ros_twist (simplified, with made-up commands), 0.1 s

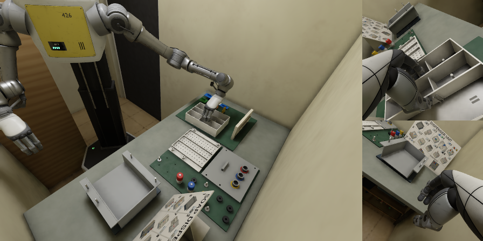R 505 -122 177, 7 6 -100, 76 64 9, 33, tips 14 26 135, 25 75 135, 6 76 135, -11 76 131. L 307 713 67, 0 0 -100, -61 79 0, 43, tips 14 -21 134, 25 -80 135, 6 -81 135, -12 -81 131. Base. Camera 1049 342 752, -71 19 -67, 21 98 6

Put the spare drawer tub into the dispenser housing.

right_twist: {linear: {x: 0.000, y: 0.000, z: 0.000}, angular: {x: 0.00, y: 0.00, z: 0.00}}
right_gripper: {position: 0.033}
right_thumb: {thumb_x: 0.000, thumb_y: 0.000, thumb_z: 0.000}
right_index: {index_x: 0.000, index_y: 0.000, index_z: 0.000}
right_middle: {middle_x: 0.000, middle_y: 0.000, middle_z: 0.000}
right_ring: {ring_x: 0.000, ring_y: 0.000, ring_z: 0.000}
left_twist: {linear: {x: 0.003, y: -0.004, z: 0.225}, angular: {x: 0.00, y: 0.00, z: 0.00}}
left_gripper: {position: 0.028}
left_thumb: {thumb_x: 0.000, thumb_y: 0.000, thumb_z: 0.000}
left_index: {index_x: 0.000, index_y: 0.000, index_z: 0.000}
left_middle: {middle_x: 0.000, middle_y: 0.000, middle_z: 0.000}
left_ring: {ring_x: 0.000, ring_y: 0.000, ring_z: 0.000}
cmd_vel: {linear: {x: 0.000, y: 0.000}, angular: {z: 0.00}}
